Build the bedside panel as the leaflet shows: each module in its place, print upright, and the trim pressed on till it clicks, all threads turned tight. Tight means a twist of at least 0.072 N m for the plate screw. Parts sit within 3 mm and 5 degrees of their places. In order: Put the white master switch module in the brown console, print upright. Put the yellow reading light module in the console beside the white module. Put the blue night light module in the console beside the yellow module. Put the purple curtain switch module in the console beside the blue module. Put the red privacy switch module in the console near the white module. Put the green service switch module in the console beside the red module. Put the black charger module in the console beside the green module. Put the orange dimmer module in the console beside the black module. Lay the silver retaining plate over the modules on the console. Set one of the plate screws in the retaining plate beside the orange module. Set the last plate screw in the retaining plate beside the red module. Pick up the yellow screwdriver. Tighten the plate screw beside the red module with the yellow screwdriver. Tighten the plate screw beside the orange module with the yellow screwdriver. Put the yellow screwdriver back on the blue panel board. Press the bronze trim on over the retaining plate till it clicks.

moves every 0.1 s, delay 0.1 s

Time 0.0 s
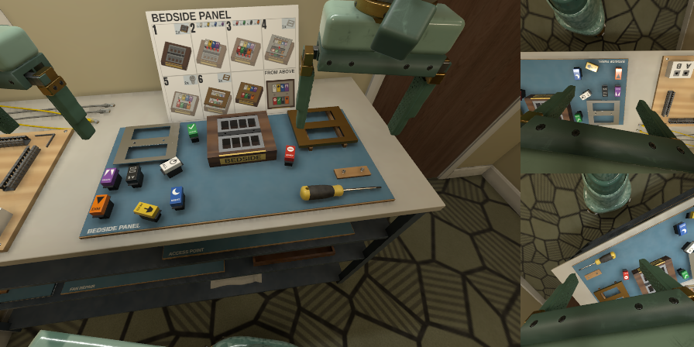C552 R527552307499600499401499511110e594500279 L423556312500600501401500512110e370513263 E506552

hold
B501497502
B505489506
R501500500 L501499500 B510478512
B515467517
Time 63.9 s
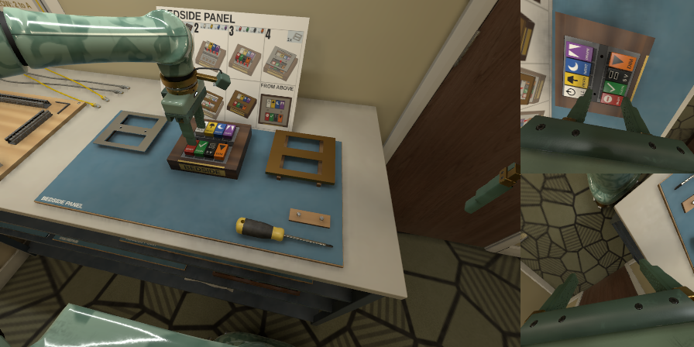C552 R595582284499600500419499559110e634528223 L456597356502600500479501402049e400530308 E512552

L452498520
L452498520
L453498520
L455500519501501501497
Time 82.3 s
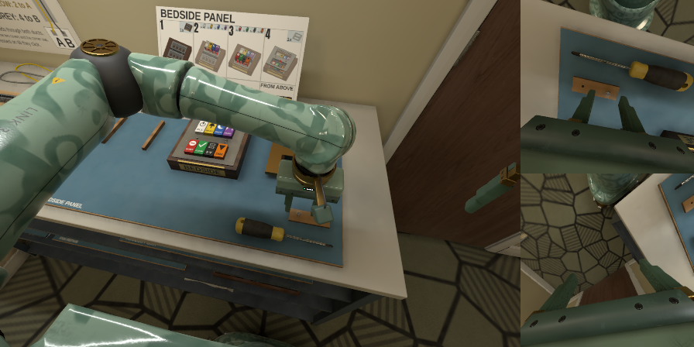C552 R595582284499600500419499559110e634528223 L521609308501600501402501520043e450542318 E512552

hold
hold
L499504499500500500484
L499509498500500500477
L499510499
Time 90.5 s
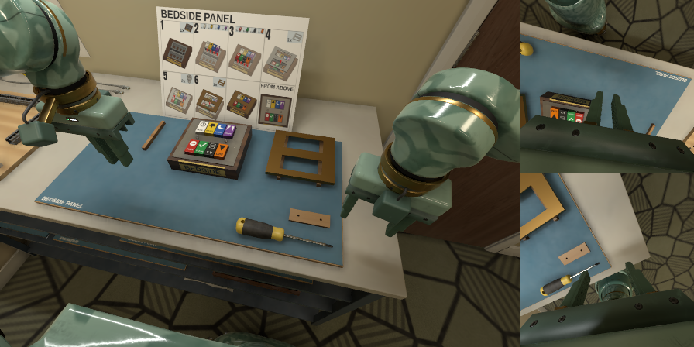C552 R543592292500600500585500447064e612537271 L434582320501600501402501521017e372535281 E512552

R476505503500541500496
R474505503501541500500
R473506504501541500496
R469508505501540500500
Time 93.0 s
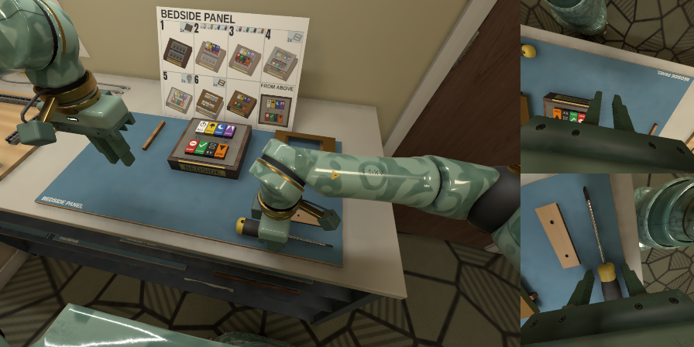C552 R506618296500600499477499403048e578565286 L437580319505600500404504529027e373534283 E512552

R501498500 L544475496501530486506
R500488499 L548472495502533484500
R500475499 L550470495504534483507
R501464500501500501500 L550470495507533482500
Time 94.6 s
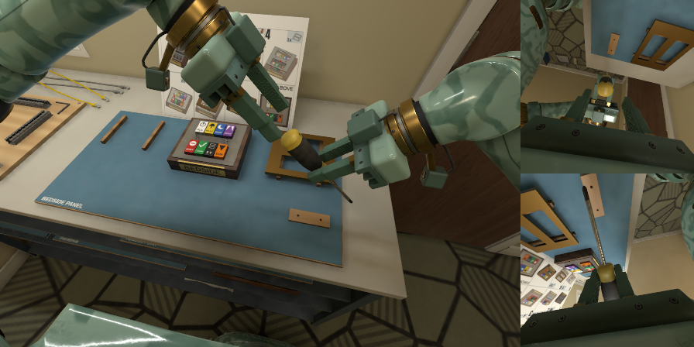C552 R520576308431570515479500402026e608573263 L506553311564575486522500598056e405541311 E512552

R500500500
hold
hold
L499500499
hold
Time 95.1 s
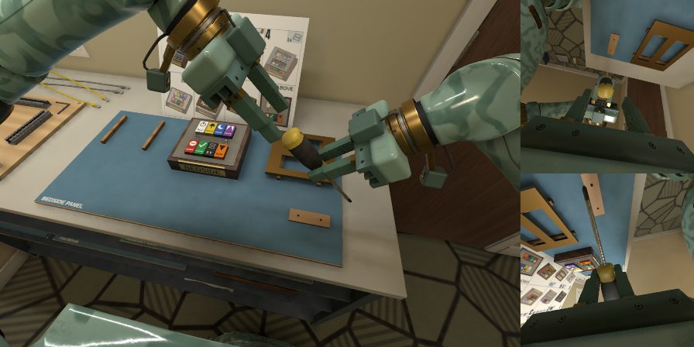C552 R521576308431571515479500402026e608573263 L506553311564575486522500598056e405541311 E512552

hold
hold
L506506496
L513513494
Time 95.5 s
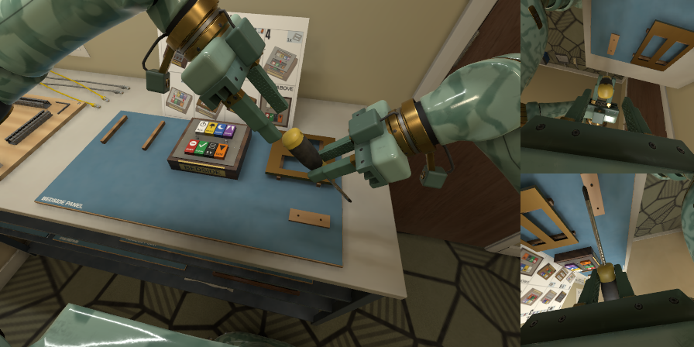C552 R521576308431571515479500402026e608573263 L506553311564575486521500598056e405541311 E512552

L517516494500499499500
L517517494
L516518495
L515518496
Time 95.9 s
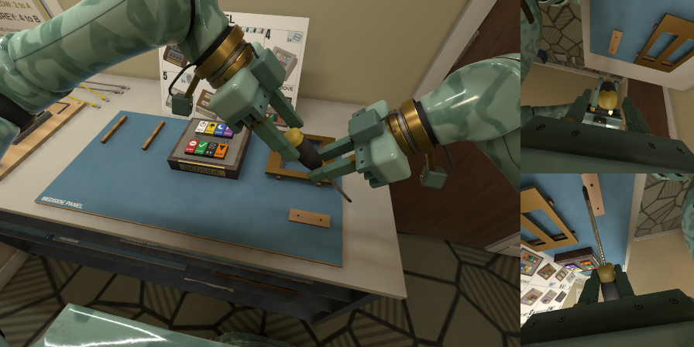C552 R521576308431571515479500402026e608573263 L514561308565575486521500598056e411546313 E512552

L514517496
L513515496
L508508498
hold
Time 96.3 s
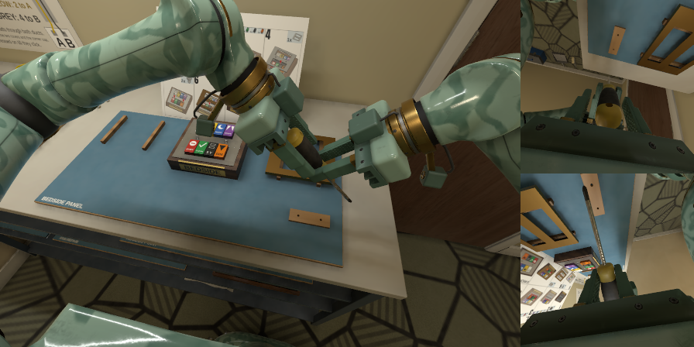C552 R521576308431571515479500402026e608573263 L519567307565575486521500598056e415550314 E512552

hold
L499500499500500500464
hold
hold
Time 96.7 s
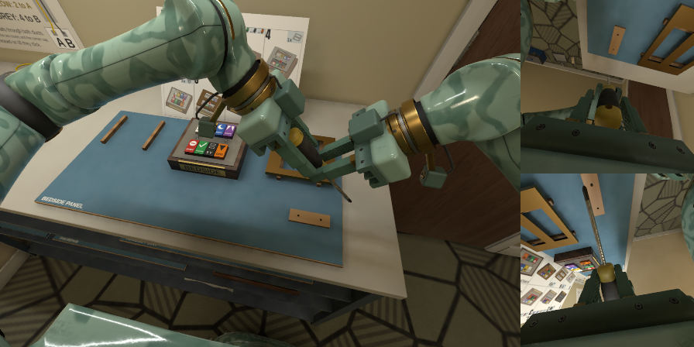C552 R521576308431571515479500402026e608573263 L520568307565575486520500598034e415550314 E512552

L500499499
hold
hold
R500500500500501500517
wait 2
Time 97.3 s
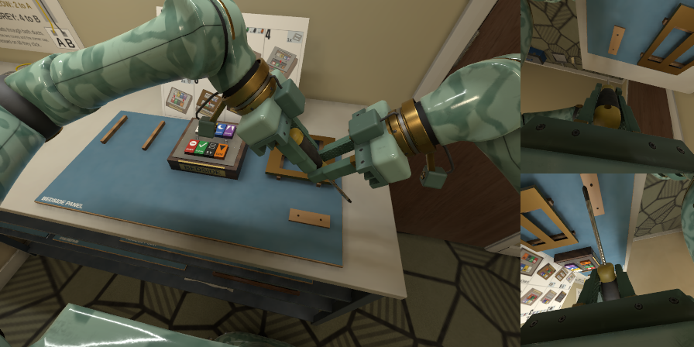C552 R521576308431570515479500402043e608573263 L520568307565575486521500598033e415550314 E512552

hold
R504495498
R512486496
R522479494
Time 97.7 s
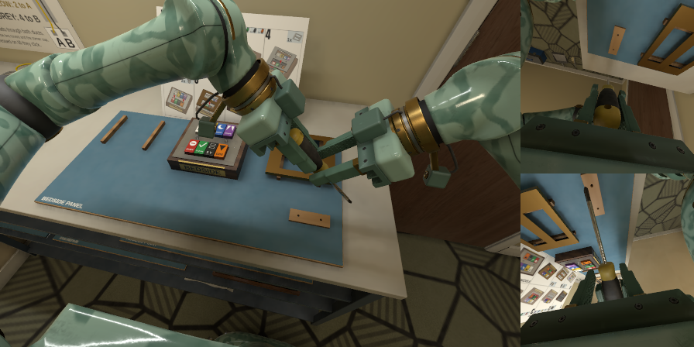C552 R522574308431571515478500402043e609573263 L520568307565575486521500598033e415550314 E512552

R530474493
R538478490 L498497502498497503500
R545488488 L494494506493490507500
R550498486 L490491510489482512500
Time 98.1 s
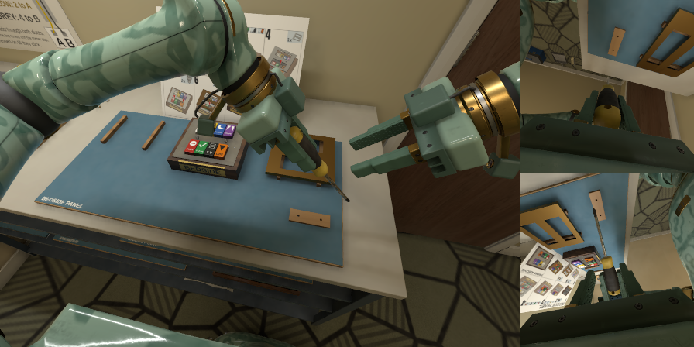C552 R539565304431570516478500402043e620566253 L518567309562577487514506599033e415547315 E512552

R552503485 L486488514486476515500
R552505485e522492454 L485487516485471517500
R550506485 L485488517485469517500
R544506487 L486489518487468517500
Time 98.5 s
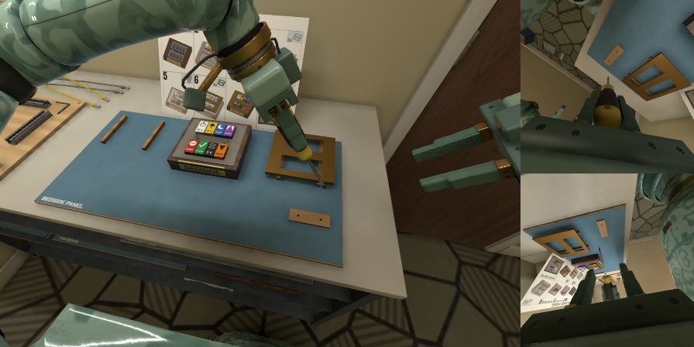C552 R561566297431570516478500402043e630562233 L512562315546588491470525592033e417531315 E512552

R534504490 L486489517489467517500
R521503494 L486490517491466517500
R508501498 L486492517493466516500
L486493518494465515500
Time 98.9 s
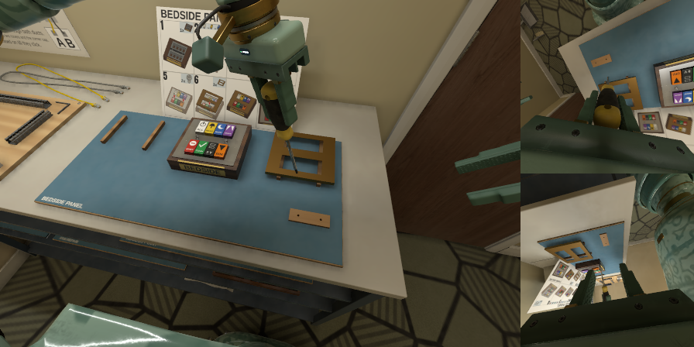C552 R571567295431570516479500402043e632558224 L507558323526596496424523561033e421516313 E512552

R500500500 L486494518496465514500
R500500499 L483496519498464513500
L478499521499462512500
L471502524499462509500
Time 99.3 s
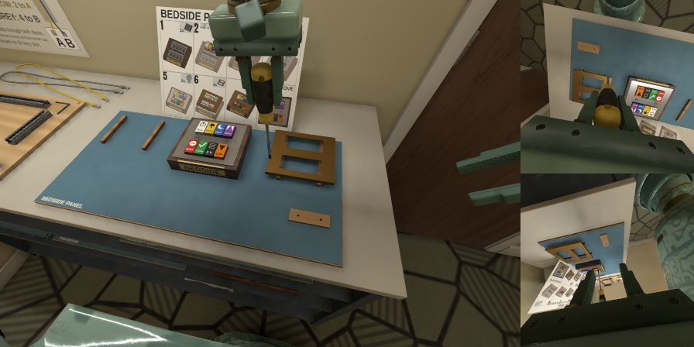C552 R571568295431571515479500402043e632558224 L501557330510600500402510518033e425507311 E512552

L464505527500464505500
L460507527500467502500
L459509527500468501500
L459509527500468500500
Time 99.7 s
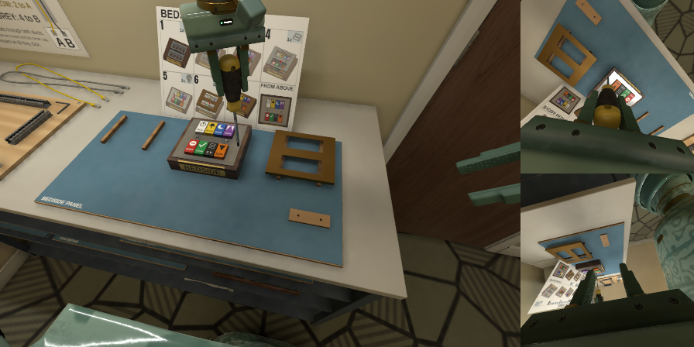C552 R571568295431571515479500402043e633558224 L483560344502600501409503459033e419503307 E512552

L458509527500468500500
L458509527500469500500
L460508525501470500500e484509498
L466507522501474500500e487511500
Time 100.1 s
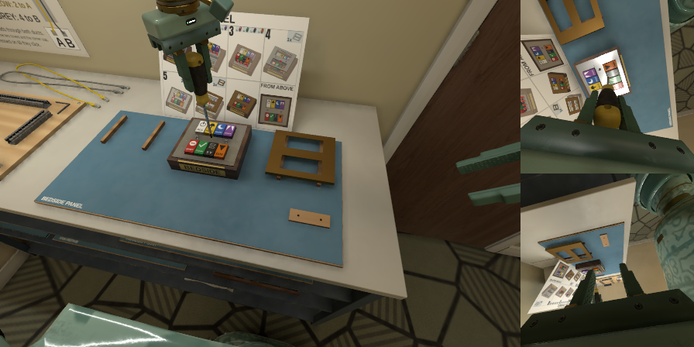C552 R571567294431571515478500402043e633558224 L465564356502600502438503422033e411506306 E512552

L474506516500480501500e492508500
L484503510500488501500e497503500
L494500503e499499499
L499499500
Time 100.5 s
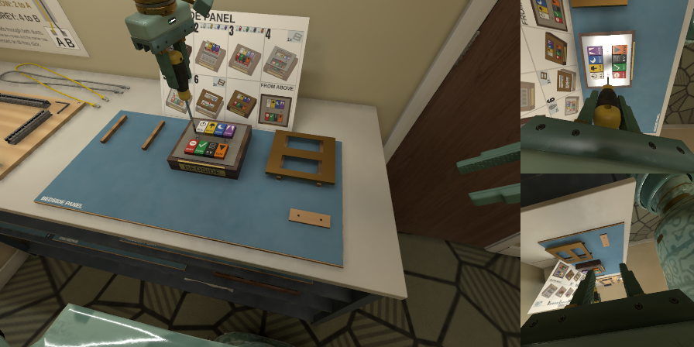C552 R571567294431571515478500402043e633558224 L458566361501600502455502411033e409508306 E512552

hold
hold
L502504499500500500500
L503508499500500501500
L502510499
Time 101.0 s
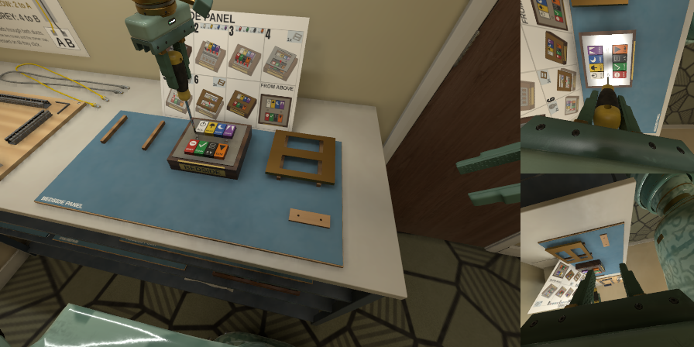C552 R571568295431571515479500402043e633558224 L458567361501600502454502411033e409509306 E512552

L501509500500504500500
L500506499500523500500
L500504499500545500500
L500504499500556500500
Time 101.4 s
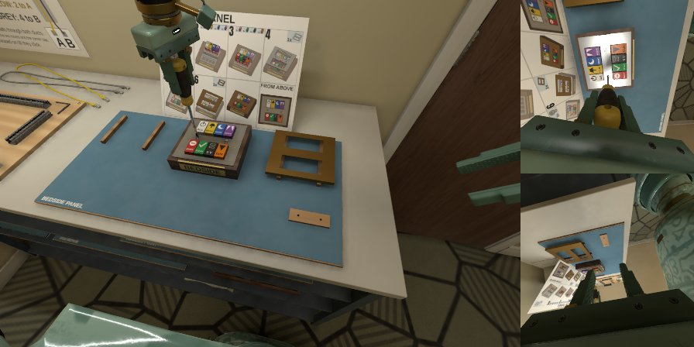C552 R571568295431571515479500402043e632558225 L459570361500600502435502424033e408512308 E512552

L499504500500557499500
L500504500500558499500
L500504500500557500500
L500504500500558500500
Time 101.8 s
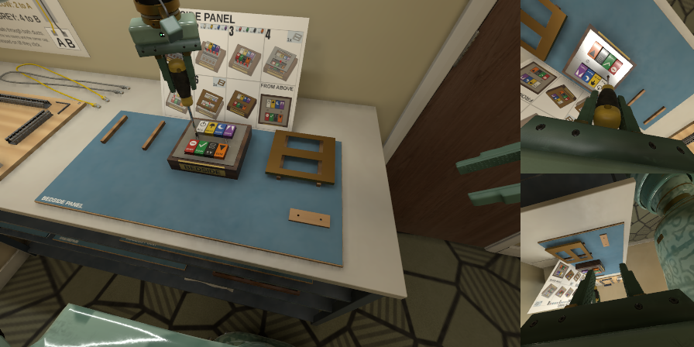C552 R571568295431571515479500402043e633558225 L459569361501600502400501499033e406519309 E512552

L499504500500558499500
L499504500500558499500
L500504500500558499500
L500504500500557499500
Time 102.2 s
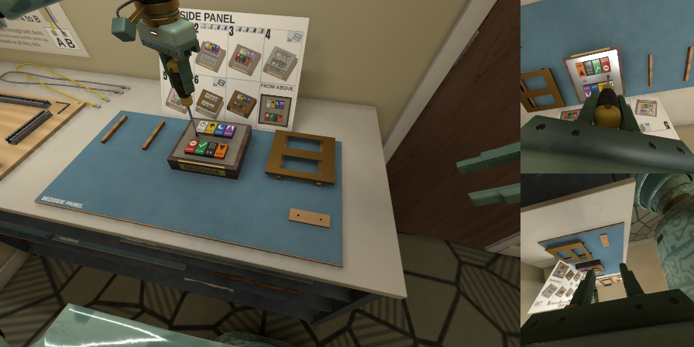C552 R571568295431571515479500402043e633558225 L458569361502600500427501568033e406523310 E512552

L500504500500557499500
L500504500500558499500
L500504500500558499500
L500504500500558499500
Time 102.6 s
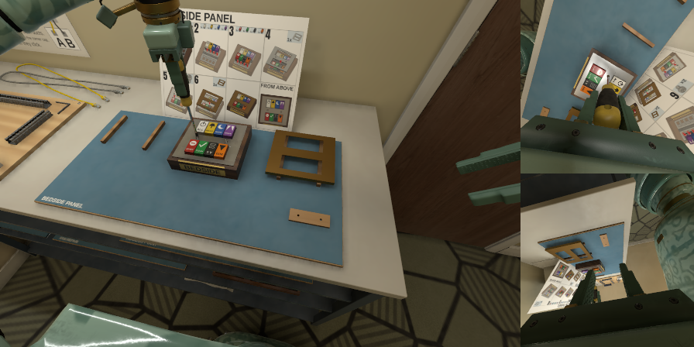C552 R571568295431571515479500402043e633558225 L458570361501600499503501600033e406529311 E512552

L500504500500558499500
L500504501500558499500
L501504501500557499500
L501504500500557499500
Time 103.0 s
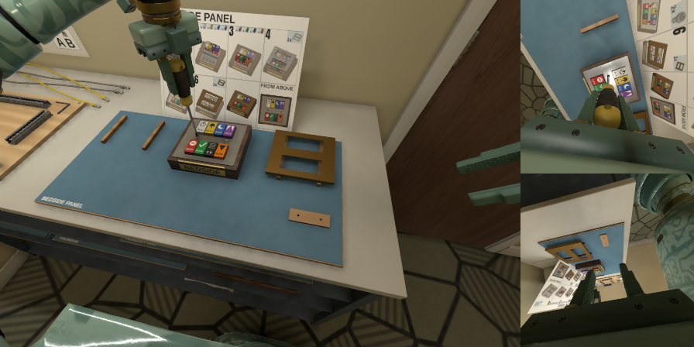C552 R571568295431571515479500402043e632558225 L458570361500600499584501555033e409536313 E512552

L501504500500558499500e502514501
L501504500500558499500e500508500
L501504500500554499500e498505499
L501504500500534498500e497503499
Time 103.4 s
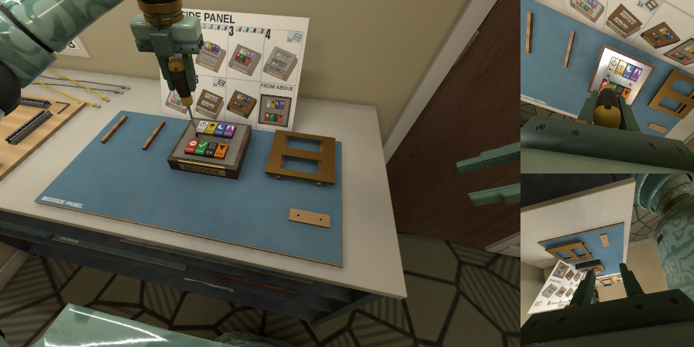C552 R571568295431571515479500402043e633558225 L458570361498600500596502474033e409538313 E512552

L501504500500513498500e499504500
hold
L501504500
L501503500
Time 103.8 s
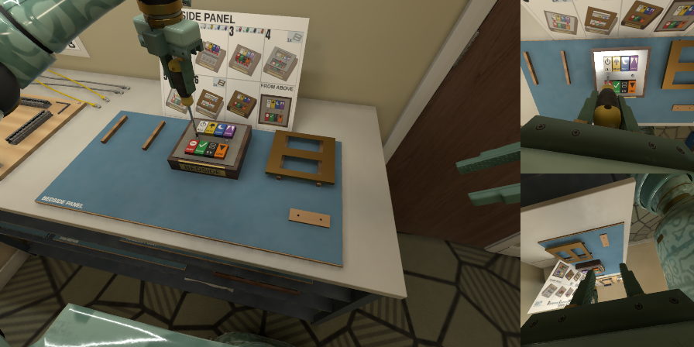C552 R571568295431571515479500402043e633558225 L458570361499600501589502454033e409539313 E512552

L501498500
L501494500499496499500
L500493500500476499500
L500496499500455499500
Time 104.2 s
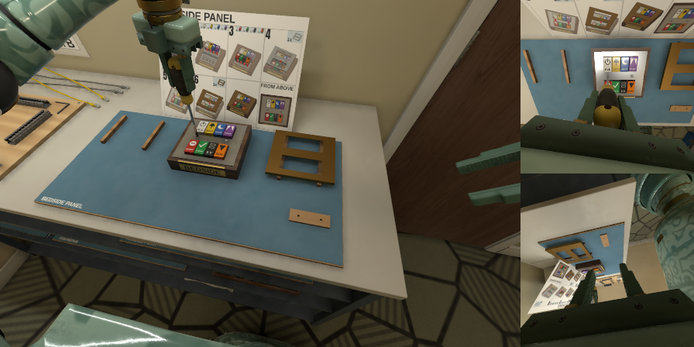C552 R571568295431571515479500402043e633558224 L458568361499600500592500461033e409538313 E512552

L499498498500445500500
L499499499500444500500
L499499499500443500500
L500499499500443500500
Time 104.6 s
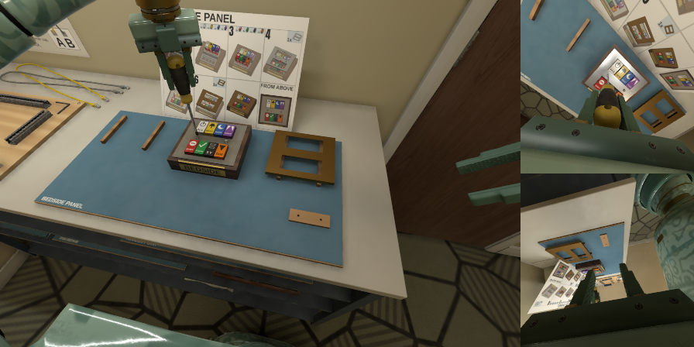C552 R571568295431571515479500402043e632558224 L458568361500600499587500549033e407530312 E512552

L500499499500443500500
L500499499500443500500
L500499499500443500500
L500499499500443500500
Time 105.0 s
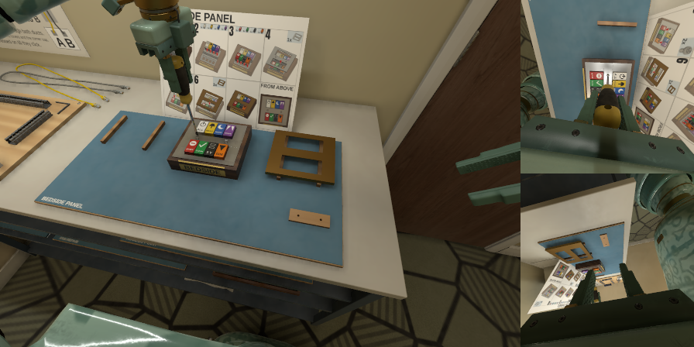C552 R571568295431571515479500402043e632558224 L458568361501600499530500595033e407525310 E512552

L500499499500443500500
L500499500500444499500
L500499500500444499500
L500499500500443500500
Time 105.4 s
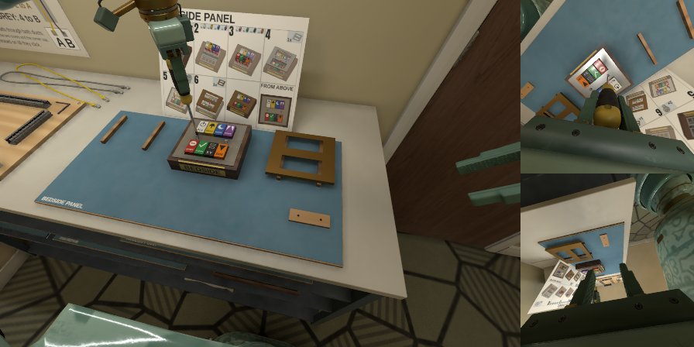C552 R571568295431571515479500402043e632558224 L458568361503600500448501585033e406520309 E512552

L500499499500443500500
L501499499500443500500
L500499500500444500500
L500499500500443499500
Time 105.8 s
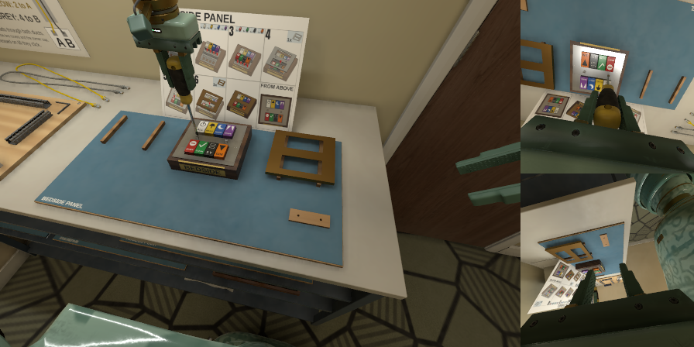C552 R571568295431571515479500402043e632558224 L459568361502600502400502506033e407512307 E512552

L500499500500443499500
L500499500500444500500e503495499
L499499500500443500500e501503502
L499500500500447500500
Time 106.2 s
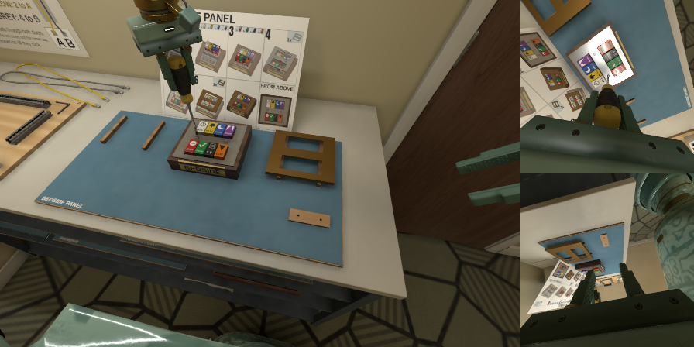C552 R571567294431571515479500402043e632558224 L459568361501600502430502429033e409509306 E512552

L499499500500467499500
L500498499500488500500
L500499499500498500500
hold
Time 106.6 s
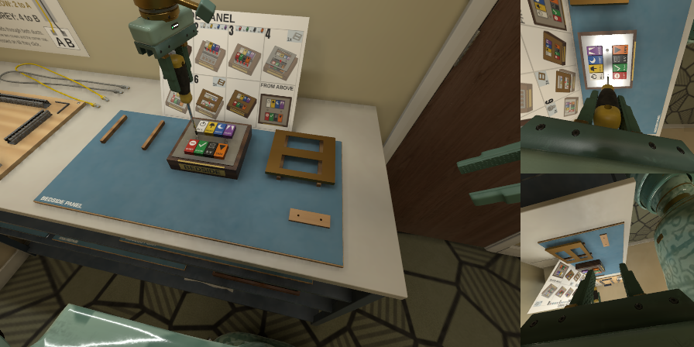C552 R571567294431571515479500402043e633558225 L458568361500600502455502411033e409508306 E512552

hold
L499500499
L499501499
L499505499
L500507499500504500500
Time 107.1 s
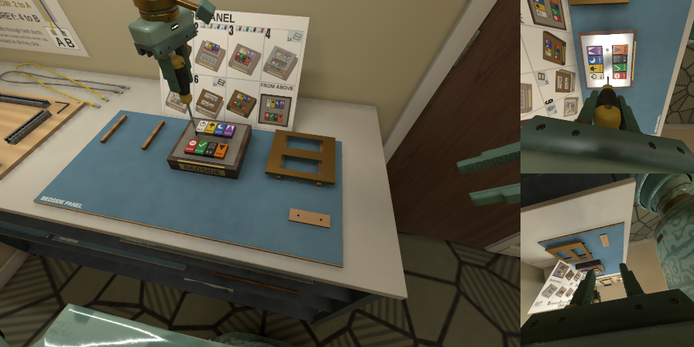C552 R571567294431571515479500402043e633558224 L458568361501600502454502411033e409508306 E512552

L500505500500523500500
L500503500500545500500
L500503500500555500500
L500503500500557500500
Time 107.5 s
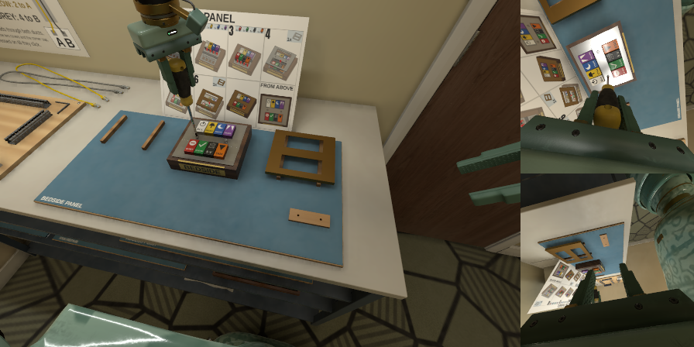C552 R571567294431571515479500402043e632558225 L458569361501600502415502448033e407513307 E512552

L500503500500558500500
L500503500500558500500
L500503500500557499500
L500503500500558499500
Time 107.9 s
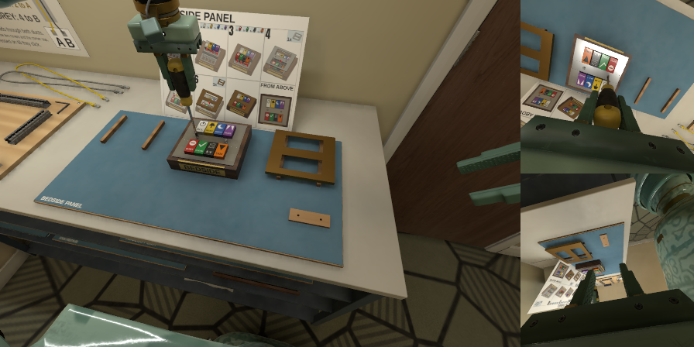C552 R571567294431571515479500402043e632558225 L458569361502600501402501520033e406518309 E512552

L500503500500558499500
L501503500500558499500
L501503500500558499500
L501503500500557499500
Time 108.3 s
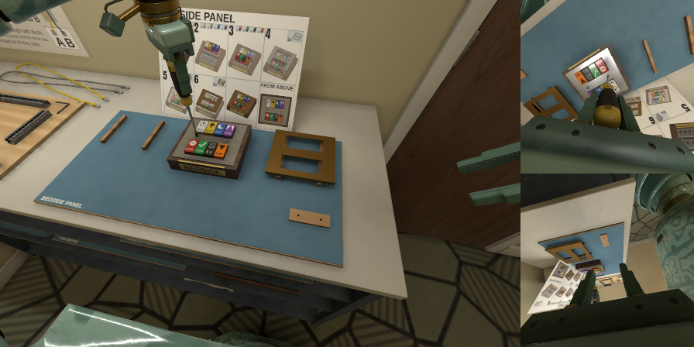C552 R571567294431571515479500402043e633558225 L458569361501600500461501592033e406526311 E512552

L500503500500557499500
L501503500500558499500
L501503499500558499500
L501503499500558499500
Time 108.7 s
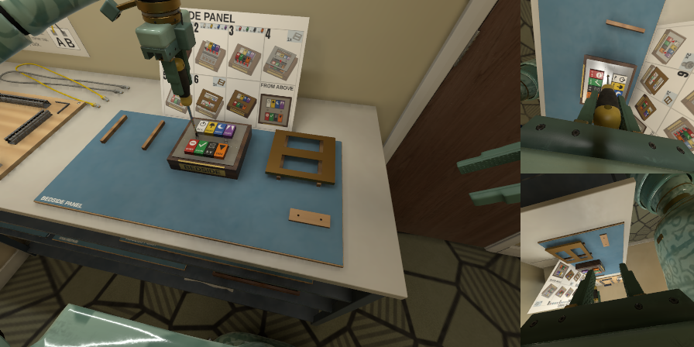C552 R571567294431571515479500402043e633558225 L458569361500600499534501594033e407530312 E512552

L501503499500558499500
L501503500500558499500
L500503500500558498500
L500503500499558498500e501513500
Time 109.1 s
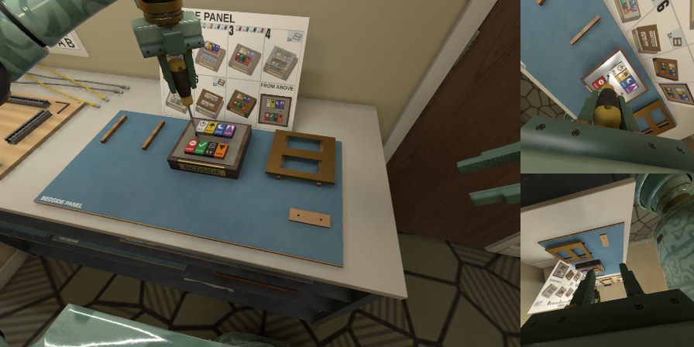C552 R571567294431571515479500402043e632558225 L458569361499600499597501526033e409537313 E512552

L501503500500558499500e500507500
L501503499500553499500e498503499
L501503499500534499500
L501503500499513499500
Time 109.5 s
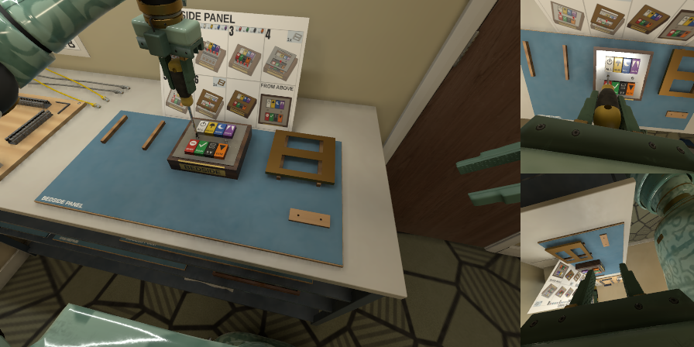C552 R571568295431571515479500402043e632558225 L458570361498600501590502457033e409538313 E512552

hold
hold
L501498499
L501494499500496498500
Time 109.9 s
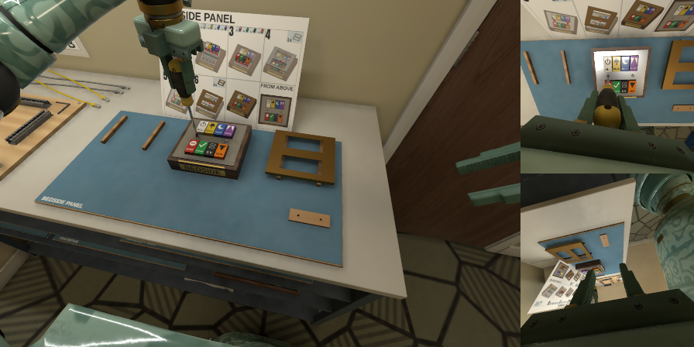C552 R571568295431571515479500402043e632558225 L458570361498600501589502455033e409538313 E512552

L501493499500476498500
L500496499500455499500
L499499500500446500500
L499500500500444500500
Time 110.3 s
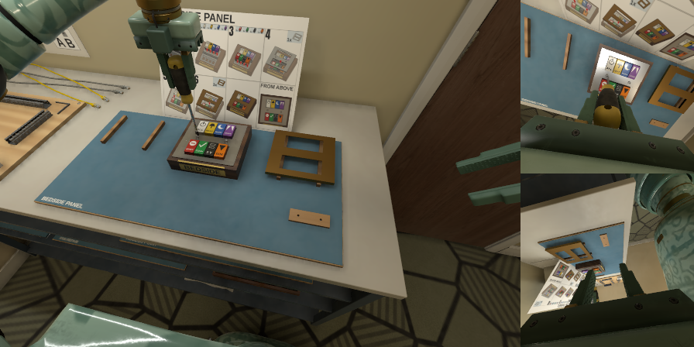C552 R571568295431571515479500402043e632558224 L458568361500600500600500508033e408533312 E512552

L499499500500443500500
L500498499500443500500
L500499499500443500500
L500499500500443500500
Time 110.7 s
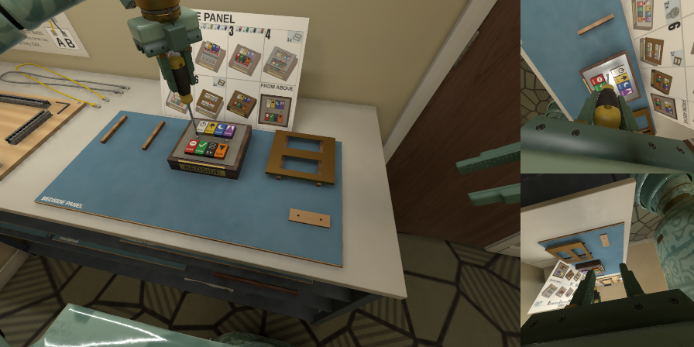C552 R571568295431571515479500402043e632558224 L458568361501600499559500581033e407527311 E512552

L500499500500443499500
L500499499500443499500
L500499499500443500500
L500499500500443500500
